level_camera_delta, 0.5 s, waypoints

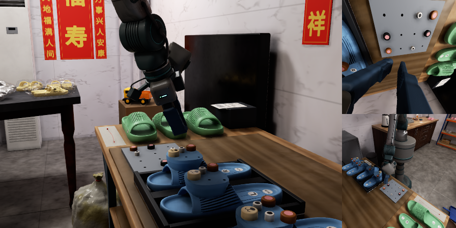R 20 210 817, 32 88 34, -4 -35 94, 17. Camera 322, 0 22 98, 100 0 0

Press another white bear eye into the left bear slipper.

R494531554506518515500
